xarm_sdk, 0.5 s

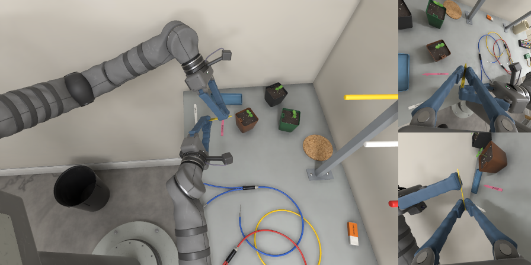R 600 142 119, 68 67 -30, 10 -49 -87, 0. L 648 118 152, 15 -64 -75, -70 -61 37, 5. Camera 387 -190 773, 23 42 -88, 84 -55 -4
right.set_servo_cartesian([600.5, 142.4, 119.1, -108.9, -23.4, -37.9])
right.set_gripper_position(3)
left.set_servo_cartesian([648.0, 117.9, 151.9, 153.5, -32.7, -34.0])
left.set_gripper_position(34)

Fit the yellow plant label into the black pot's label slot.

right.set_servo_cartesian([600.6, 142.2, 118.9, -108.9, -23.4, -38.0])
right.set_gripper_position(0)
left.set_servo_cartesian([648.1, 117.9, 151.9, 153.6, -32.7, -34.0])
left.set_gripper_position(155)
